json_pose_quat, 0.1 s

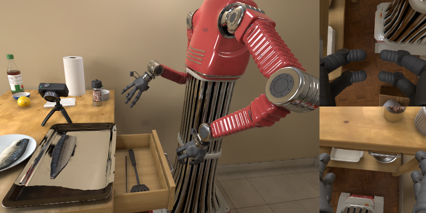R 429 -111 199, 67 7 -74, 12 -99 1, 126, tips 18 -74 147, 18 74 147, -18 74 147, -18 -74 147. L 176 250 29, 18 -42 -89, -98 -3 -18, 17, tips 18 17 131, 18 -17 131, -18 -16 131, -18 17 131. Camera 483 948 610, -21 -90 -39, -98 20 7
{"right": {"position": [0.429, -0.111, 0.199], "rotation": [0.017, -0.932, -0.057, -0.359], "gripper": 0.126, "thumb": [0.018, -0.074, 0.147], "index": [0.018, 0.074, 0.147], "middle": [-0.018, 0.074, 0.147], "ring": [-0.018, -0.074, 0.147]}, "left": {"position": [0.176, 0.250, 0.029], "rotation": [0.087, 0.682, -0.693, 0.217], "gripper": 0.017, "thumb": [0.018, 0.017, 0.131], "index": [0.018, -0.017, 0.131], "middle": [-0.018, -0.016, 0.131], "ring": [-0.018, 0.017, 0.131]}}

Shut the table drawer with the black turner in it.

{"right": {"position": [0.429, -0.111, 0.200], "thumb": [0.018, -0.073, 0.147], "index": [0.018, 0.074, 0.146], "ring": [-0.018, -0.073, 0.147]}, "left": {"position": [0.186, 0.250, 0.006], "rotation": [0.066, 0.675, -0.695, 0.239], "thumb": [0.018, 0.016, 0.131], "index": [0.018, -0.016, 0.130], "middle": [-0.018, -0.016, 0.130], "ring": [-0.018, 0.016, 0.130]}}
